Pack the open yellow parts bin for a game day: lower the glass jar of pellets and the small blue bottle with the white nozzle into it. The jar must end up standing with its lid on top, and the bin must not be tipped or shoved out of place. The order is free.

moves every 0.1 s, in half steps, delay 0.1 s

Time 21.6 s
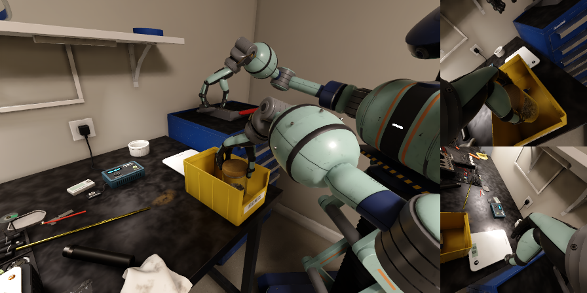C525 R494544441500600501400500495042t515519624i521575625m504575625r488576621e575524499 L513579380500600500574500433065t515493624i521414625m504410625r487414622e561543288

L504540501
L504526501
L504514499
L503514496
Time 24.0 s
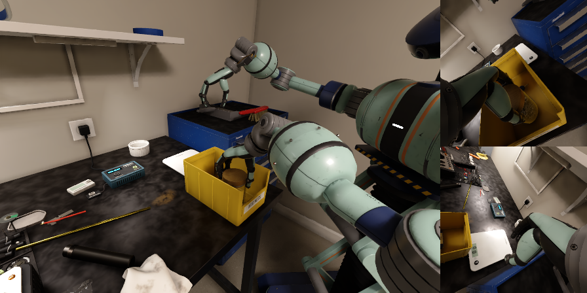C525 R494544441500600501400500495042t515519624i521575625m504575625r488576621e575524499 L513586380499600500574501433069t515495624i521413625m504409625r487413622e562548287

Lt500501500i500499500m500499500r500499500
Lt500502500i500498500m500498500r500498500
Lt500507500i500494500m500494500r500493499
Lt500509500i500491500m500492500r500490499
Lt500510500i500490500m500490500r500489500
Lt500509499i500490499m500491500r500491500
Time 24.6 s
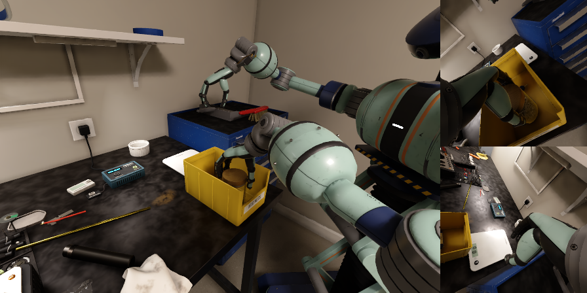C525 R494544441500600501400500495042t515519624i521575625m504575625r488576621e575524499 L513586380499600500574501433084t515503624i522405626m504402625r487404622e562548287

Lr500494500
Lm500499500
Lt500501500
Lm500502500
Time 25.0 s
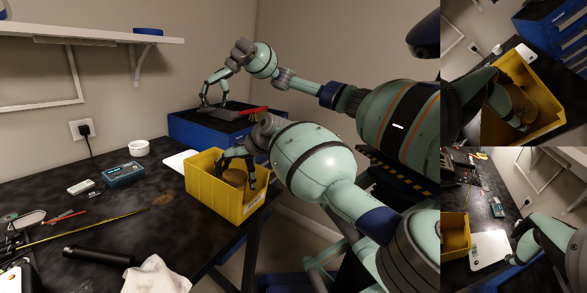C525 R494544441500600501400500495042t515519624i521575625m504575625r488576621e575524499 L513586380499600500574501433096t515510624i522397625m504396625r487397622e562548287

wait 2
L502488500498500498500
L502474500
L502446500
L504420501
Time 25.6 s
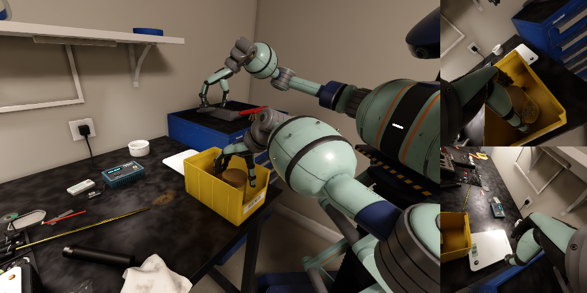C525 R494544441500600501400500495042t515519624i521575625m504575625r488576621e575524499 L513582380500600499574500433096t515510624i522397625m504397625r487397622e562546287

L506400499
L511396498
L520398493
L531404487
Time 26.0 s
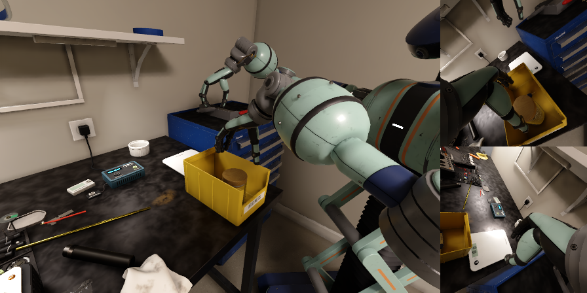C525 R494544441500600501400500495042t515519624i521575625m504575625r488576621e575524499 L515560379500600500574500433096t515510624i522397625m504397625r487397622e561533288

L531420485
L525442488
L515466495
hold
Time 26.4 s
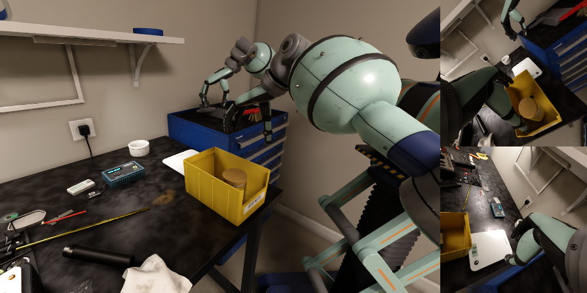C525 R494544441500600501400500495042t515519624i521575625m504575625r488576621e575524499 L520547377500600500574500433096t515510624i522397625m504397625r487397622e562526287

hold
hold
hold
hold
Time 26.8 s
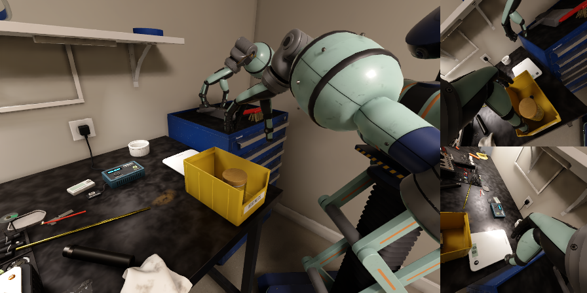C525 R494544441500600501400500495042t515519624i521575625m504575625r488576621e575524499 L520547377500600499574500433096t515510624i522397625m504397625r487397622e562526287

hold
hold
hold
hold
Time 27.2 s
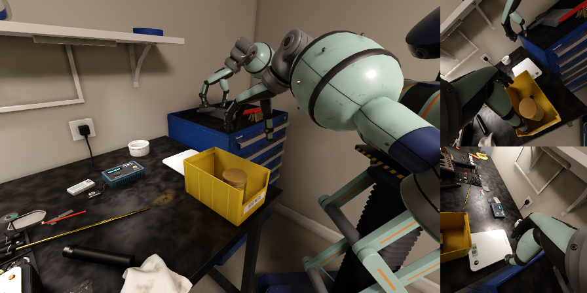C525 R494544441500600501400500495042t515519624i521575625m504575625r488576621e575524499 L520547377500600499574500433096t515510624i522397625m504397625r487397622e562526287

hold
hold
hold
hold
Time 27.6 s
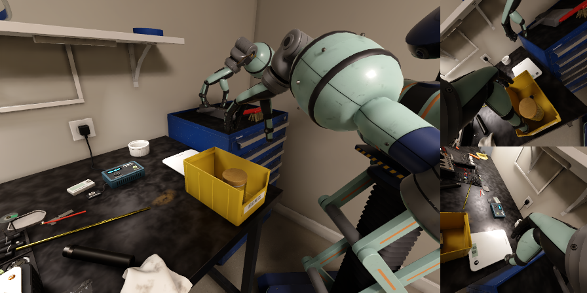C525 R494544441500600501400500495042t515519624i521575625m504575625r488576621e575524499 L519547377500600499574500433096t515510624i522397625m504397625r487397622e562526287

done
